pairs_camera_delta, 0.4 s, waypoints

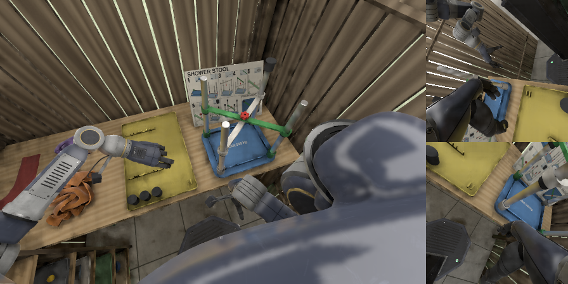R 91 227 617, 16 79 59, -16 -57 80, 96, tips 15 -12 123, 21 106 124, 4 106 125, -13 107 122, -28 104 102. L -197 72 618, 21 19 96, -95 -21 25, 53, tips 14 -12 124, 24 -80 125, 7 -81 125, -10 -40 66, -22 -39 60. Base. Head -27 59. Camera 1572, 0 -52 -85

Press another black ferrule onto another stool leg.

R: position x=+0 y=+0 z=+0 | L: position x=-57 y=+127 z=+66 rotation rx=+0.5 ry=+7.7 rz=+11.5 grip=-1 thumb thumb_x=+1 thumb_y=-1 thumb_z=+1 middle middle_x=+0 middle_y=+0 middle_z=+0 ring ring_x=+0 ring_y=+0 ring_z=+0 little little_x=+0 little_y=+0 little_z=+0 | base forward=+0 left=+0 turn_left=+0.0
